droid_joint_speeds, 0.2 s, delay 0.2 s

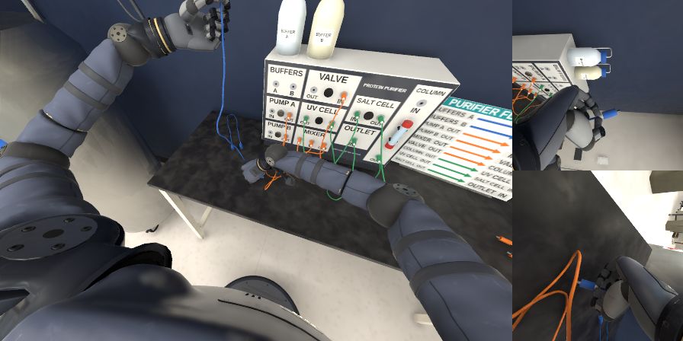R joints 69 -4 -94 66 -105 47 88, 544 192 35, 68 25 -69, -69 55 -47, 0, tips 16 36 106, 19 52 108, 6 44 64, -10 42 57, -22 41 52. L joints 52 70 -27 105 143 -32 78, 539 250 566, 5 -87 50, -91 17 38, 0, tips 18 -36 107, 20 -51 108, 6 -44 64, -10 -42 57, -22 -41 52. Torso joints 731. Base. Head 21 52. Camera 121 27 616, 58 22 -78, 36 -93 0

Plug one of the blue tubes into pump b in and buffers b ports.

[0.10, 0.04, 0.05, 0.13, 0.01, 0.10, 0.09, 1.00, 0.000, 0.000, 0.000, 0.000, 0.000, 0.000, 0.000, 0.000, 0.000, 0.000, 0.000, 0.000, 0.000, 0.000, 0.000, 0.09, 0.17, -0.21, 0.09, -0.15, 0.06, 0.28, 1.00, 0.000, 0.000, 0.000, 0.000, 0.000, 0.000, 0.000, 0.000, 0.000, 0.000, 0.000, 0.000, 0.000, 0.000, 0.000, 0.000, 0.000, 0.000, 0.00, 0.00, 0.00]
